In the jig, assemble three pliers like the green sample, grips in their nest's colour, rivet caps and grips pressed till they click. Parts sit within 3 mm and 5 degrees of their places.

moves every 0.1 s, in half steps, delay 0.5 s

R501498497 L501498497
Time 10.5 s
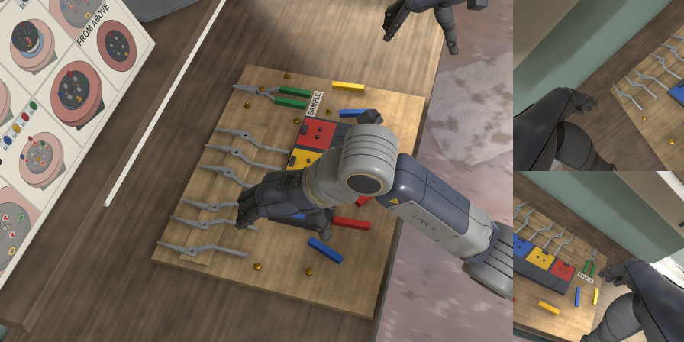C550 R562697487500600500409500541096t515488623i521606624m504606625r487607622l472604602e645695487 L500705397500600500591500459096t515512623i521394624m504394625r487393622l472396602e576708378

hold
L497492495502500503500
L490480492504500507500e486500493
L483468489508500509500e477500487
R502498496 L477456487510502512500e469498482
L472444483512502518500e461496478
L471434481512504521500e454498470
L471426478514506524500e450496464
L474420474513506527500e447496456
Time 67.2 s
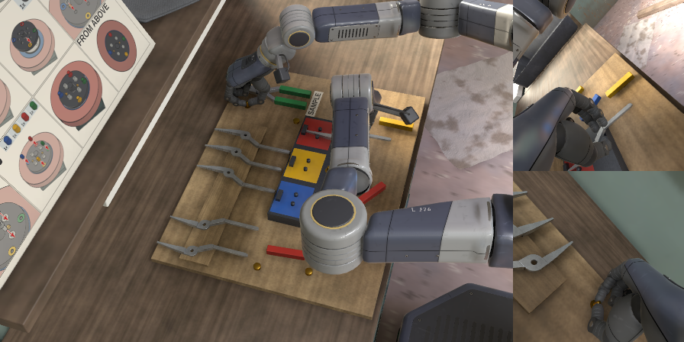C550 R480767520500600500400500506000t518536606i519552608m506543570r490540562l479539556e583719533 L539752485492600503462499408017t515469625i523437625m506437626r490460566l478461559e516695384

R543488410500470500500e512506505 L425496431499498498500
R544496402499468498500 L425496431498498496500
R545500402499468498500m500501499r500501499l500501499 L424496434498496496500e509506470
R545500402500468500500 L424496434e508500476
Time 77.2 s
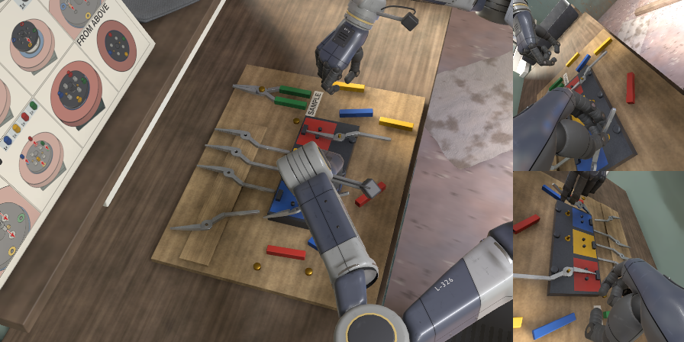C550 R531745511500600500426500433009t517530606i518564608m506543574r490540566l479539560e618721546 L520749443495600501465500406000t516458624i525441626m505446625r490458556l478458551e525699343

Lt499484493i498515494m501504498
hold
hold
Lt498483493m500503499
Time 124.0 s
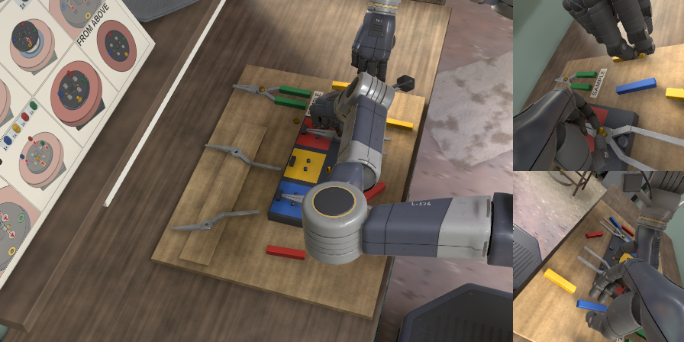C550 R550745515500600500468500405018t515530624i524563625m506563626r490540566l479539560e626720546 L528758489500600499545500411002t518466606i518443608m507455565r490457557l478458552e517697390

hold
hold
hold
L501504497t501495497i501505498r500500501
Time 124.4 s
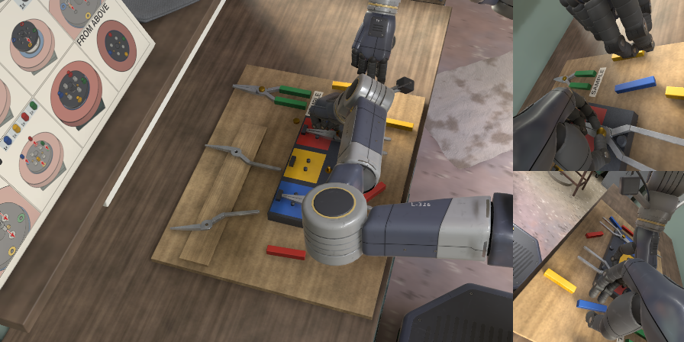C550 R550745515500600500468500405018t515530624i524563625m506563626r490540566l479539560e626720546 L528759489500600499545500411002t518466606i518443608m507455565r490457557l478458552e517698390

L501508497t501489493i502510494m500500501l500501501e500498500
L501514497t502483489i503516490
R501500497 L501524497500500500500t502481489i504517489m500500499r500500499l500500499
L503532496t502482489
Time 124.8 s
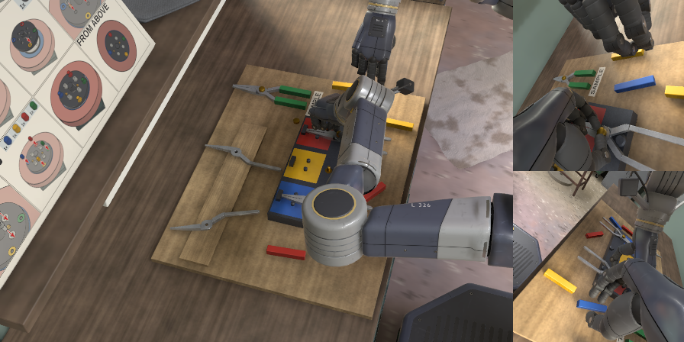C550 R550745515500600500468500405018t515530624i524563625m506563626r490540566l479539560e626720546 L528759489500600500545500411002t518466606i518443608m507455565r490457557l478458552e517698390

L501540497t502482490m500500498r499499498
L501544497
L501548497
L499548498
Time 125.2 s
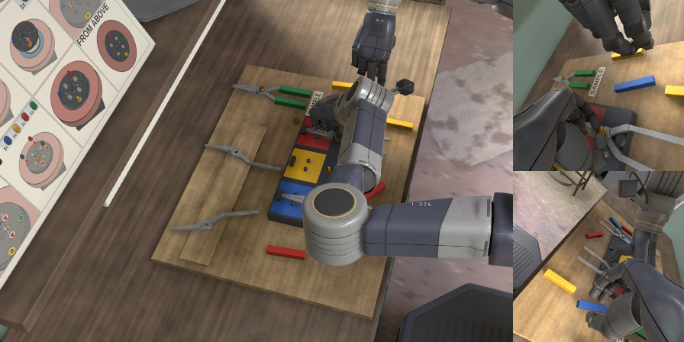C550 R550745515500600500468500405018t515530624i524563625m506563626r490540566l479539560e626720546 L528760489500600500545500411002t518466606i518443608m507455565r490458558l478459552e517698390

hold
hold
L502540499
L502528499
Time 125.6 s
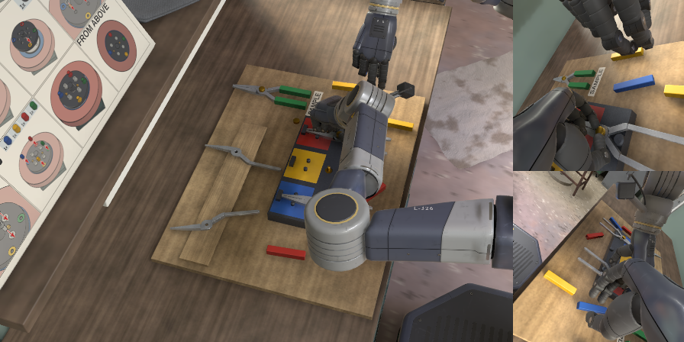C550 R551745514500600500468500405018t515530624i524563625m506563626r490540566l479539560e626720546 L528761489500600502545502411002t517466604i519441606m507455564r490457556l478459551e517699389

L502514499
L502502499e499492503
L502494499e499488503
L504494498
L503494496
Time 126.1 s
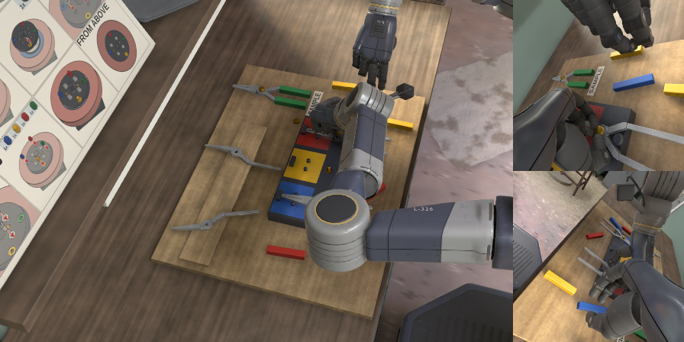C550 R551745514500600500468500405018t515530624i524563625m506563626r490540566l479539560e626720546 L528761489500600502545502411002t517466604i519442605m507455563r489457556l478459551e517700389

R503498496 Lt502483489i503515491m500500499
Lt502484490i503514491r500500499l500499499
Lt501488493i502510494m500499499
Lt501492495i501508496
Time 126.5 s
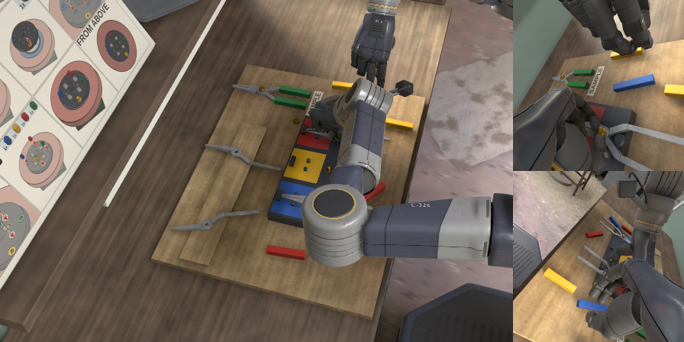C550 R550745515500600500468500405018t515530624i524563625m506563626r490540566l479539560e626720546 L528761489500600500545500411002t517467606i519443606m507455563r489457556l478459551e517698390

L504500498
Lt502491494i502508495
Lt501492495
Lt502490494i502509495
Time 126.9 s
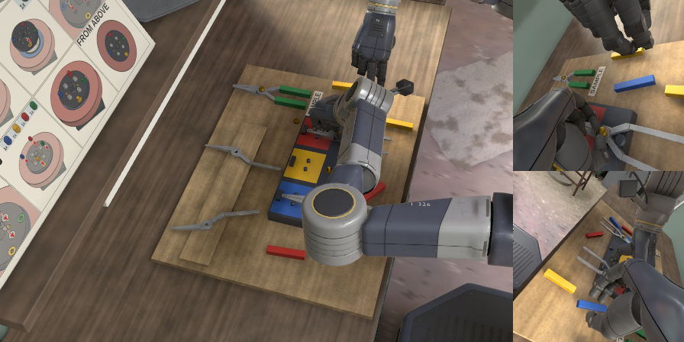C550 R550745515500600500468500405018t515530624i524563625m506563626r490540566l479539560e626720546 L528760489500600500545500411002t517466607i519444607m507455563r489457556l478458551e517698389

Lt502488493i502511493
Lt502486492i502513492l501500501
Lt501493496i501507496
Lt501500500i501500500l499500500
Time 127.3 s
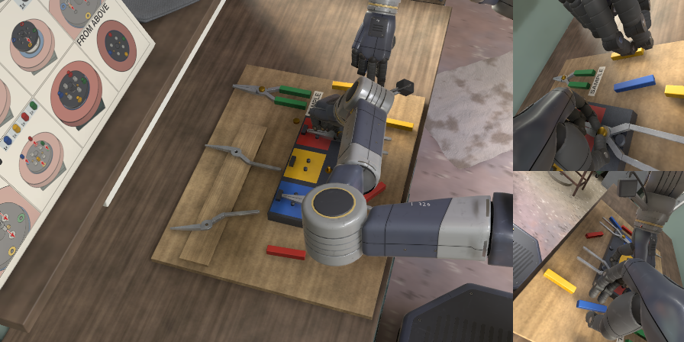C550 R550745515500600500468500405018t515530624i524563625m506563626r490540566l479539560e626720546 L528760489500600500545500411002t517466607i519444607m507454562r490457555l478458550e517698389

Lt500502500i500498500l500500499
Lt500503500i500497500
Lt500505500i500496500
Lt500506501i500492500m500501503r500501502l501501502
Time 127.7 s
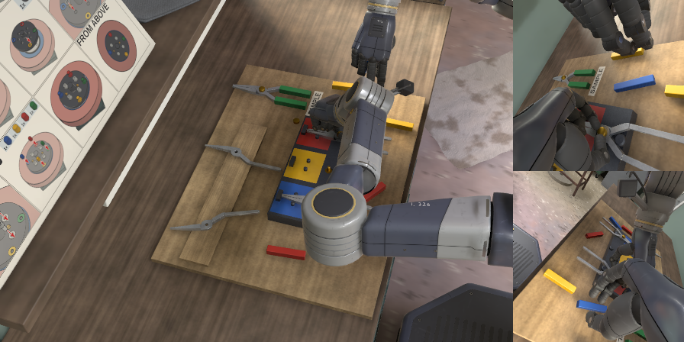C550 R550745515500600500468500405018t515530624i524563625m506563626r490540566l479539560e626720546 L528760489500600500545500411002t517466607i519444607m507454562r490457555l478458550e517698389

Lt500503500i499493501m500502507r500502506l500501503
Lm500502507r500501504l501502506
Lm500501507r501503504l500501503
Li499500500m500500505r500501505l501502505
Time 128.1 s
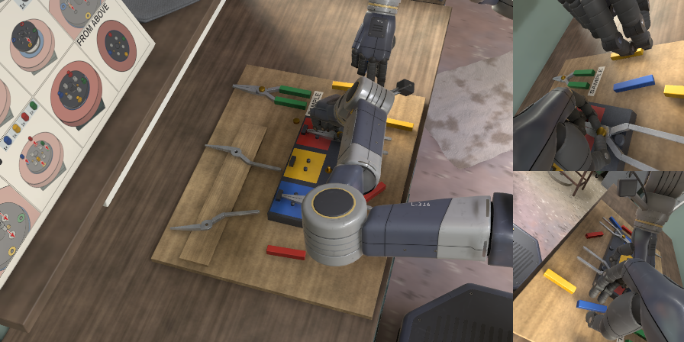C550 R550745515500600500468500405018t515530624i524563625m506563626r490540566l479539560e626720546 L528760489500600500545500411004t517468607i519442607m507454562r490457555l477458550e517698390

L501492497m500500504l501501504
L501482497
L501472497r500500502
L502468499l500500501
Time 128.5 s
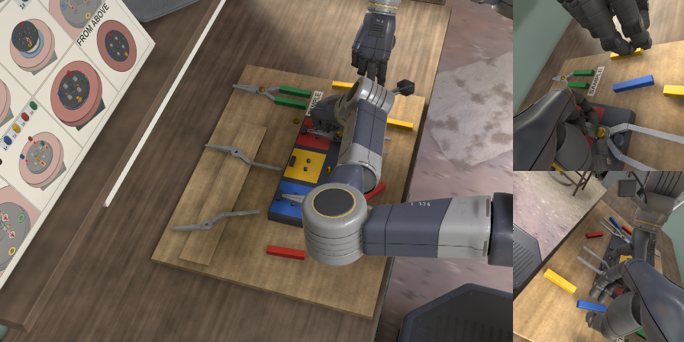C550 R550745515500600500468500405018t515530624i524563625m506563626r490540566l479539560e626720546 L528760489500600500545500411012t517473607i518434608m507456568r490459560l478459553e517698390

L502472499
hold
hold
hold
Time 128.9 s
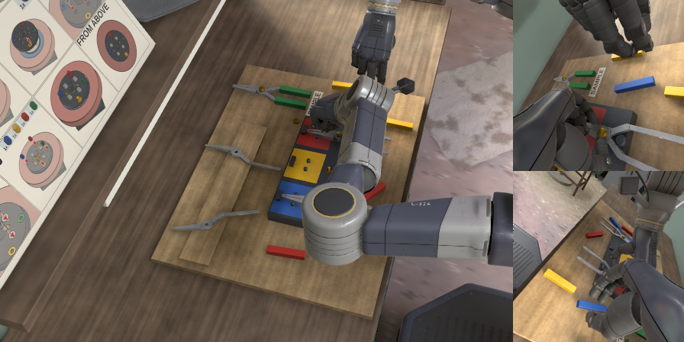C550 R550745515500600500468500405018t515530624i524563625m506563626r490540566l479539560e626720546 L528759489500600500545500411012t517472607i517434608m507457573r490460564l479461558e517697389

hold
hold
Lt501502504i500496506m499500505
Lt501513513i500484515m499496522
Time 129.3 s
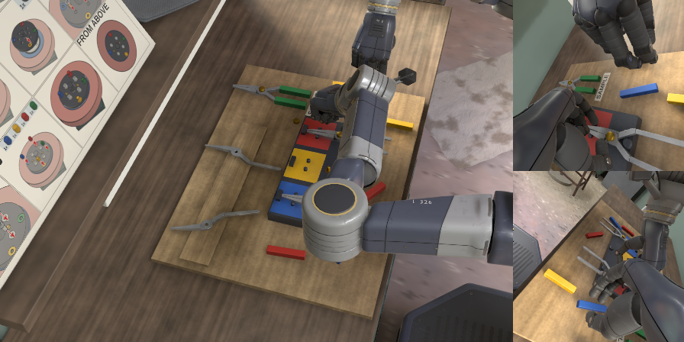C550 R550745515500600500468500405018t515530624i524563625m506563626r490540566l479539560e626720546 L528753489500600500545500411012t517472607i517434608m507457574r490460566l478461559e517695389

Lt501526517i502470516m498475542
Lt499534512i506470510m499451544
Lt499527504i506478501m500450529
Lt497514499i505490498m502462508
Lt498506499m502479501
hold
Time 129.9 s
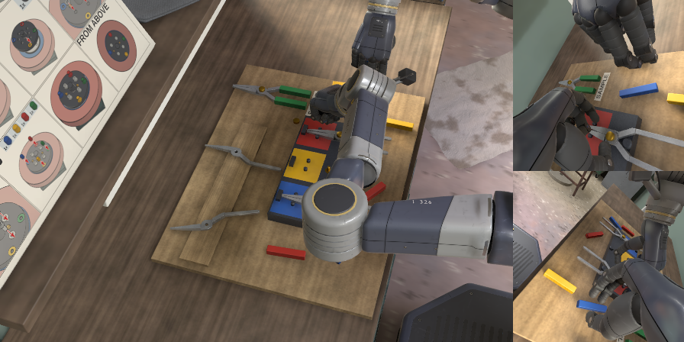C550 R550745515500600500468500405018t515530624i524563625m506563626r490540566l479539560e626720546 L528753489500600500545500411025t518480616i517423620m506456588r490460566l478461559e517695389

hold
R478506489500484500500t500498500i500503500m500503500 L494478480500506500500t499492502i500505500m500511500e497486481
R453514480500470500500 L483462459500512500500t500484502i500509500e494478454
R442528476500464500500 L466472435500518500500m500511499e493484418
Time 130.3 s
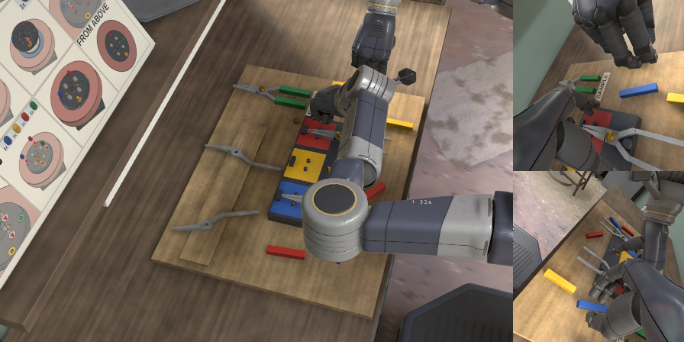C550 R550745515500600500468500405018t515530624i524563625m506563626r490540566l479539560e626720546 L528753489500600500545500411094t517510624i523398625m505405626r490460566l478461559e517695389

R445540477500466500500 L457492414500526500500m500512500e499500399
R464544483501476502500 L454498404500528500500t500496500i500506499m500512500e508514390
R486538491501486502500 L457498405502528499500i500509499m500512500e516518397
R499524498 L458498407500530500500t499499498i500510500m500512500e521520407
